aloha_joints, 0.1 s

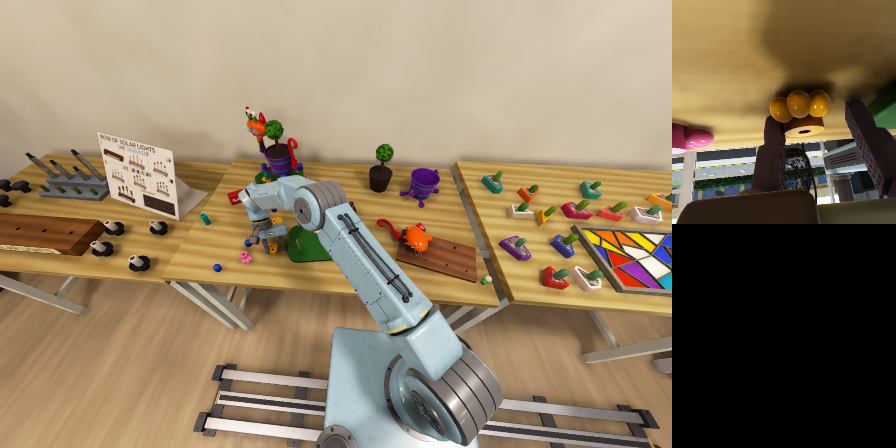R joints -40 69 20 58 -33 96 4, 420 469 17, -47 -17 -87, 34 -94 0, 43. Torso joints 511. Base. Camera 16 192 693, 63 6 -78, 10 -100 0
[-0.690, 1.203, 0.350, 1.020, -0.575, 1.679, 0.063, 0.60, 0.511, 0.000, 0.000, 0.000]

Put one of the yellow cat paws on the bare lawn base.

[-0.689, 1.202, 0.350, 1.025, -0.574, 1.675, 0.065, 0.60, 0.511, 0.000, 0.000, 0.000]
